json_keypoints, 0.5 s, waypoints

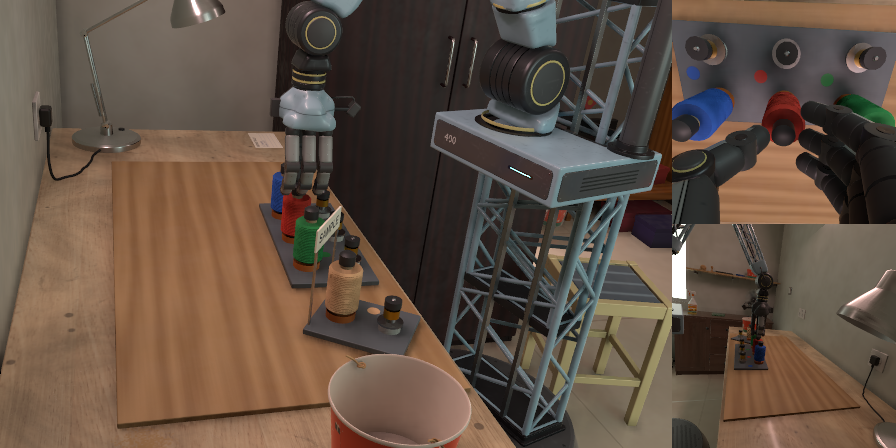R 530 -63 147, 0 0 -100, 29 96 0, 29, tips 0 -27 175, 30 25 178, 0 25 178, -30 25 178. Camera 1171 1009 623, -52 -75 -41, -85 52 11
{"arm": {"points": [529.6, -62.5, 266.7, 522.8, -85.8, 146.7, 536.8, -39.2, 146.7], "thumb": [0.0, -26.7, 175.4], "index": [30.3, 24.9, 177.8], "middle": [0.0, 25.3, 177.7], "ring": [-30.3, 25.0, 177.7]}}

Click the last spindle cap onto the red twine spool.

{"arm": {"points": [529.5, -63.0, 259.4, 525.6, -76.6, 139.4, 533.9, -49.5, 139.4], "thumb": [0.0, -20.6, 174.7], "index": [30.3, 19.4, 177.1], "middle": [0.0, 20.1, 176.9], "ring": [-30.3, 19.7, 177.2]}}
